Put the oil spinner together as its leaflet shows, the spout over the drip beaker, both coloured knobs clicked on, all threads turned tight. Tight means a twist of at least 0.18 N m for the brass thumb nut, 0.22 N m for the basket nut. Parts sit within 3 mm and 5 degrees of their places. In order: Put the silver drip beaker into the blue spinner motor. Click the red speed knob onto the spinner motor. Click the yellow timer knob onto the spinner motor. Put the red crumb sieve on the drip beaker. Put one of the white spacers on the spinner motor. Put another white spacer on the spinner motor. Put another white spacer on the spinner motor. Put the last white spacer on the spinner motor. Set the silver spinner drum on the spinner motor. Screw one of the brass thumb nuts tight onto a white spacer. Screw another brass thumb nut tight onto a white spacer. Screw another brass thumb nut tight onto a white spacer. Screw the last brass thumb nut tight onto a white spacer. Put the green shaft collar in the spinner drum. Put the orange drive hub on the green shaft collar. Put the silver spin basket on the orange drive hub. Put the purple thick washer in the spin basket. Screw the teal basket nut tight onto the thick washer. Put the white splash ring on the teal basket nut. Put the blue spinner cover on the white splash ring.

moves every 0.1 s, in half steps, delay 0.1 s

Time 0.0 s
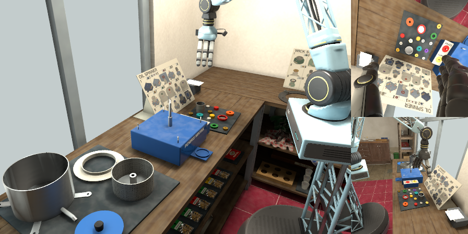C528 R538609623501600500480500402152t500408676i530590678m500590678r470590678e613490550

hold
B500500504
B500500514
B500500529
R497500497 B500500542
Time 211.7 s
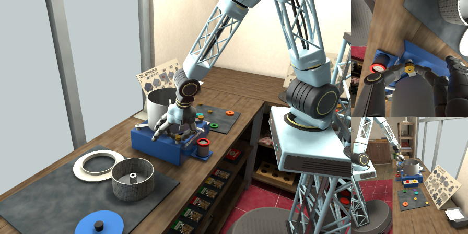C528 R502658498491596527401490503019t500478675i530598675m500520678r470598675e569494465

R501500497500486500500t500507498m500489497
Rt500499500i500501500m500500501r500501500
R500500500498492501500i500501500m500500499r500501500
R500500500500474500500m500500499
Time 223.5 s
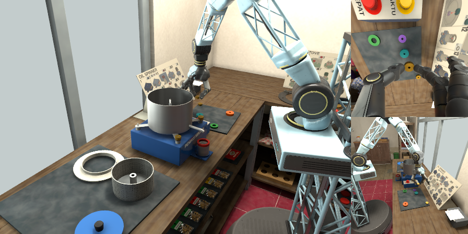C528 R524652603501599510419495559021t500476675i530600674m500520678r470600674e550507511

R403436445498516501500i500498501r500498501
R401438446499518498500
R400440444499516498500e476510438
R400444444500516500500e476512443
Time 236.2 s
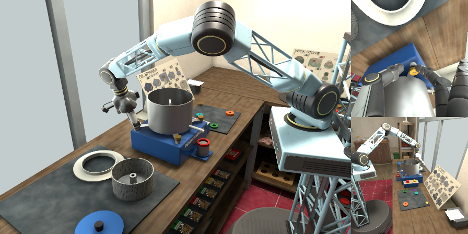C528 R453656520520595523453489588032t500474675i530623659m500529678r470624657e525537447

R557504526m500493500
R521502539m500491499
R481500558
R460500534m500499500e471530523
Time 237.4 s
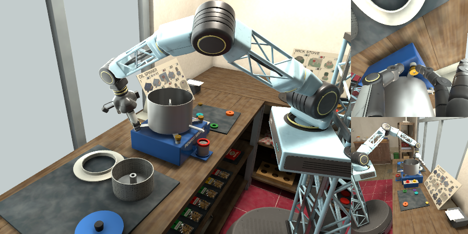C528 R453656520520595523453489588033t500474675i530623659m500530679r470624657e525537448

R555502527t500499501m500492499
R521502539m500490498e494500516
R482500555
R459502532m500499500
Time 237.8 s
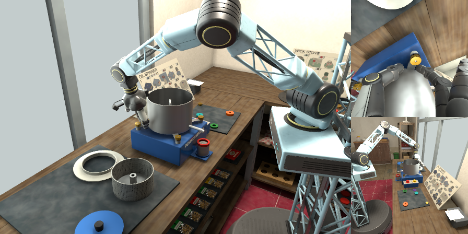C528 R461656526521595523453489588030t500473676i530623659m500526678r470624657e527534449

R454500493m500501501
R450500475t500502499
R445500473t500507498m500501500
R477500462t500510497
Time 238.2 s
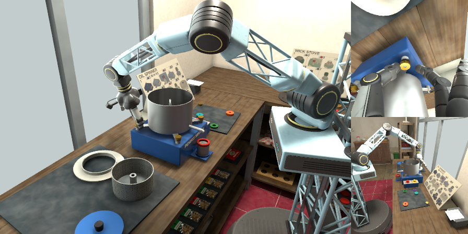C528 R452656527522595522453490588037t500465678i530623659m500525678r470624657e522540452

R519500447t500508498
R540498466t500502499
R544500505t500499500
R553502528e516478497
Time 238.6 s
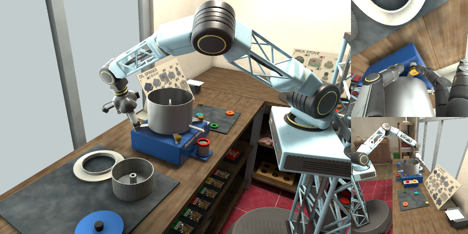C528 R452656519521595523453489588031t500474675i530623659m500528678r470624657e524538447

R558504530m500494500
R522504541m500491499
R481502558m500494499
R461502532m500499500
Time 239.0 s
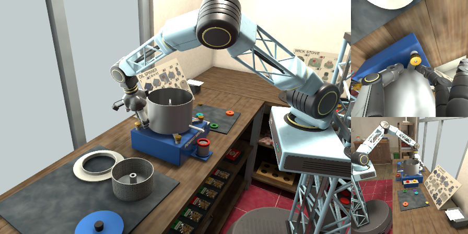C528 R460656528521595523453489588029t500473675i530623659m500525678r470624657e525536451

R455500491
R450500475m500501500
R444500476501498502500t500506499
R478502479499488503500t500510498
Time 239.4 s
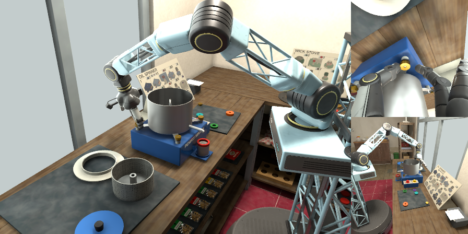C528 R452656527522595522453490588037t500465677i530623659m500525678r470624657e522540452

R518502475498478505500t500509498
R535500485498470505500e535458481
R529502503498468505500t500501500
R517504510499476503500t500498501
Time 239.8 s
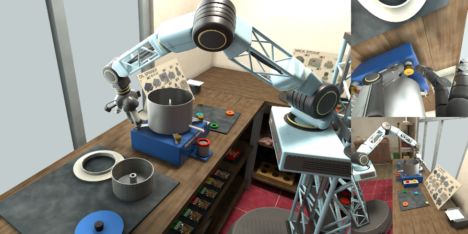C528 R452657523516596524441490580028t500474675i530623659m500525678r470624657e525536450

R510500509500488500500
R503500501500496500500
hold
hold
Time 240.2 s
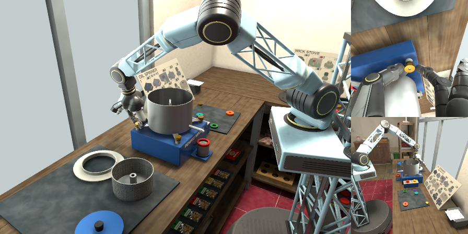C528 R455657525512596525432490573029t500473676i530623659m500525678r470624657e528532451

hold
hold
R499500503t500502500i500502498m500498500
Rt500505500m500495500
hold
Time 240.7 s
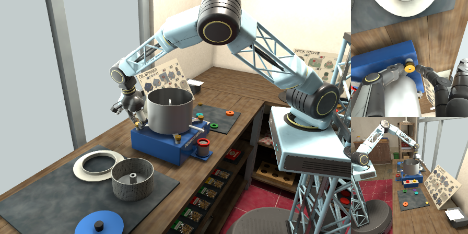C528 R455657525512596525433490573029t500473676i530623659m500525678r470624657e528532451

Rt500502500m500495500
Rt500505498i500502498m500493498
Rt500515494i500499501m500478491r500496504
Rt500525489i500496504m500465482r500493506
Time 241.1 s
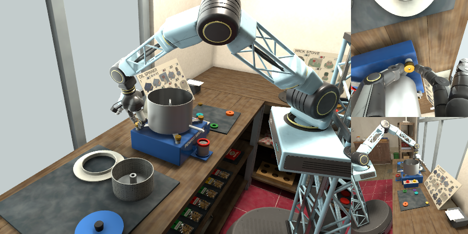C528 R454657525512596525433490573021t500476676i530621660m500521678r470624657e528532451

Rt500527488i500492506m500461479r500493506
R500500500500502500500t500527488i500491507m500461479r500492506
R500498500500512500500i500492506r500492506
R500498500500522500500i500492505r500492506
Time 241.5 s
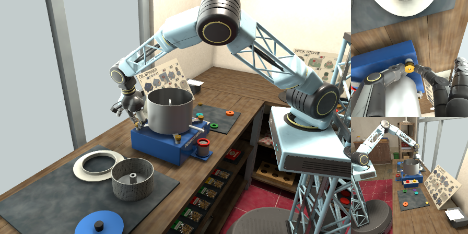C528 R455658525513596525434490574019t500478675i530614666m500520677r470616664e528532451

R500498500500528500500i500494504r500492505
R500498500500528500500i500495503r500492505
R500498500500528500500i500494503r500492505
R500498500500526500500i500496502r500492505
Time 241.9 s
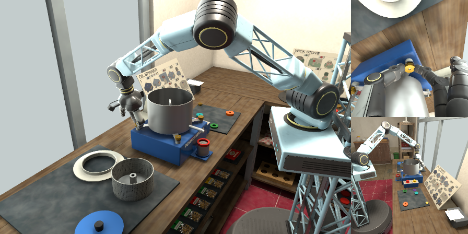C528 R455658525517596522449490585019t500478675i530606671m500520677r470606671e525535451

R500498500500518500500i500496502r500493504
Ri500495502r500496502
hold
R502498499i500495502r500499500
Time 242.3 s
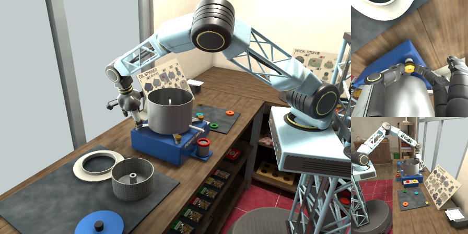C528 R454658525520596520458490590019t500478675i530599674m500520677r470599675e524537451

R502498499500502500500i500496502r500499500
R502498499500514500500r500498501
R502498499500522500500r500497501
R500498500500518500500
hold
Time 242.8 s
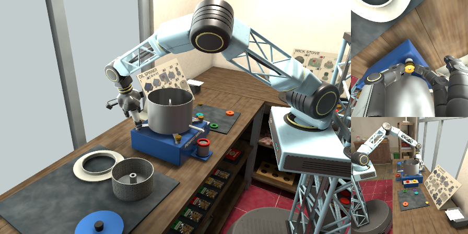C528 R454658525521596519465490593019t500478675i530595676m500520677r470596676e523538451

hold
R502498499500514500500e494510496
R502498499500524500500
R502498499500520500500
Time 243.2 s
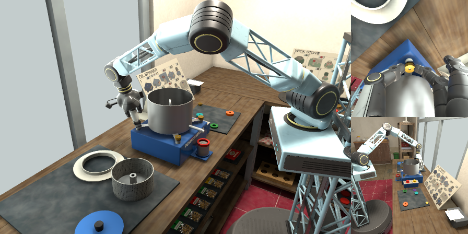C528 R454658525522596517473490596019t500478675i530594677m500521677r470594676e522540451

hold
hold
R500500500500500500500
hold
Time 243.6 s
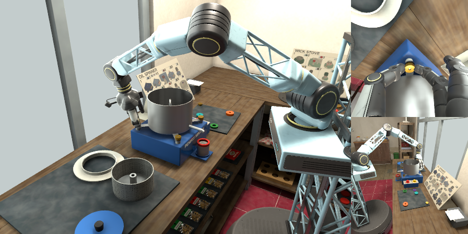C528 R454658525523596515478490597019t500478675i530594677m500520677r470594676e521541451

hold
hold
R502498499500498500500t500522491m500466483
R502498499497494499500t500509497m500485495
Rt500499500m500499500
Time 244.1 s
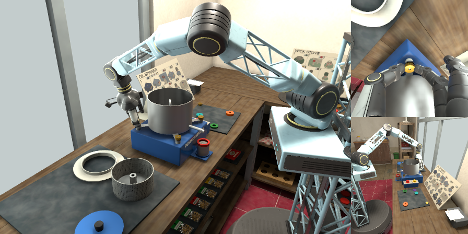C528 R454658525523596516476490597020t500478675i530594677m500521678r470594676e522541451

Rm500500501
Rt500499500m500500499
Rm500500499
Rt500498500m500501499
Rt500495500i500507497m500504500r500507497
Rt500494500i500517491m500504500r500517491
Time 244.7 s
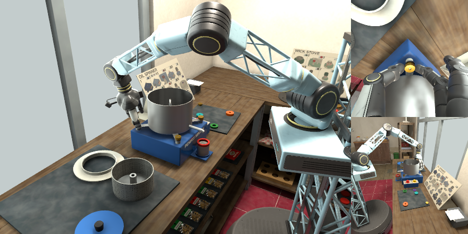C528 R455657525523596515475491596025t500476676i530594677m500524678r470594676e522540452

R500492500t500497500i500517490m500502500r500517491
R500472500t500498500i500515490m500502500r500516490
R502456504t500499500i500514490m500501500r500513490
R500456511501504502500i500512491r500510492
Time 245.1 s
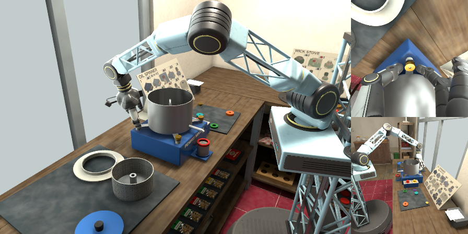C528 R455655525523596515475491596033t500471676i530612667m500527678r470612667e522539452

R496462528501510502500t500499500i500508493r500508493
R494454552500516504500
R498442577499520507500i500502498
R506438595499522509500i500503497e497484554
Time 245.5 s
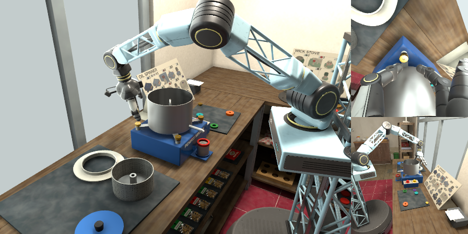C528 R454646531522596514482490598035t500470676i530621660m500528678r470623658e524535456

R517446606499524507500i500503497r500501499e496488558
R528460612500524506500i500505496e496488562
R542474615500524506500e499488564
R556494611499522507500i500505496e500490561
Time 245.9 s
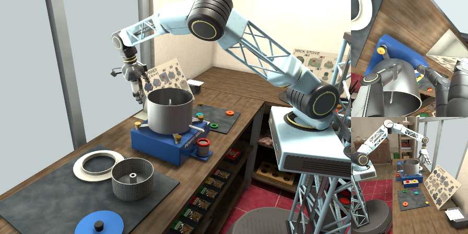C528 R457634552519598510499490599035t500470676i530619662m500528678r470624657e523532469

R565514603499520507500i500504496
R572528598500520506500i500502498
R576538592500518504500
R578544586500516504500
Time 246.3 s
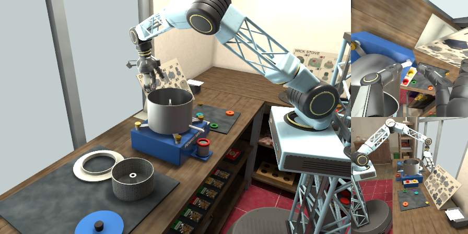C528 R470636574515599506516491598035t500470676i530624657m500528678r470625657e523530481

R579548584502516504500e495510550
R580548581502516504500e494514552
R580550581500514504500e495514561
R579548584499512503500
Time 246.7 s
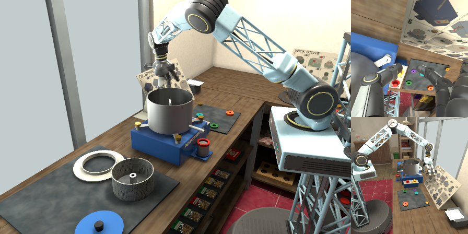C528 R488648595513599504529493595035t500470676i530625657m500528678r470625657e522533497

R580546586501512502500
R577546585501510502500
R578546586502510504500
R578546587501508502500e506528580
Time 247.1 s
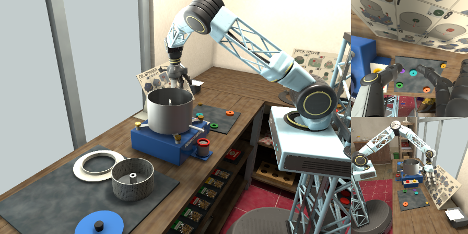C528 R503657610512599502536494593035t500470676i530625657m500528678r470625657e522536510

R578544586501508502500e506534580
R577546585501506502500
R576546583501504502500
R577548578501504502500
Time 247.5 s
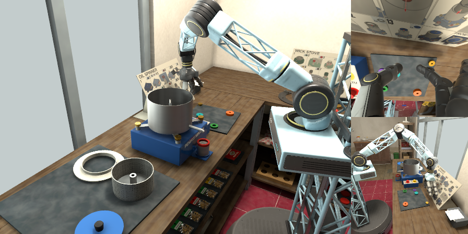C528 R522668631511599501541495591035t500470676i530625657m500528678r470625657e525544532

R569542571
R556534555
R537522536e508522534
R518512516
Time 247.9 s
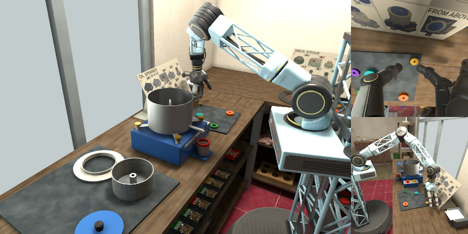C528 R535676645510599500543495590035t500470676i530625657m500528678r470625657e529550545

hold
hold
R500498500
hold
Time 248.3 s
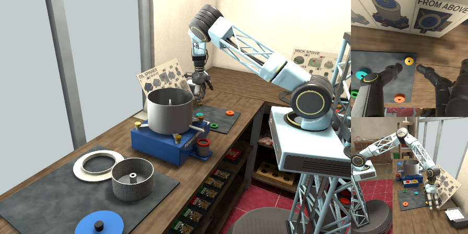C528 R536677646510599501543495590035t500470676i530625657m500528678r470625657e528550545

R500500500t500501500m500499500
R500514500t500503499i500499501m500496499r500499501
R500532500t500501500i500500499m500499500r500501500
R501538502i500500499
R500534500i500501499m500500501
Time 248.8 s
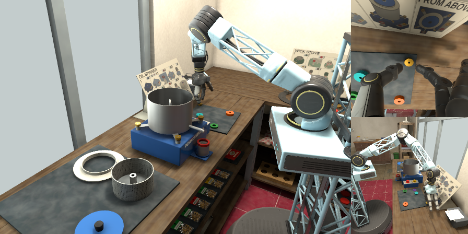C528 R536680646510599501543495590031t500471675i530624657m500526678r470625657e528552546

R499522498t500504500m500496500r500499501
R499510498t500507500m500492500
R500504500t500510500m500495500r500501499
Rt500504500m500495500
